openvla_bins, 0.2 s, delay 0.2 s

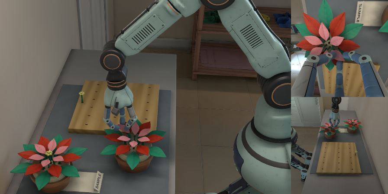R -77 91 1283, 6 84 54, -85 -24 48, 20, tips 0 -18 146, 15 9 145, -15 9 145. Base. Camera 976, 2 -81 -59

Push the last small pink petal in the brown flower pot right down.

130 130 129 128 128 128 44 128 123 130 134 131 131 121 131 131 128 128 128
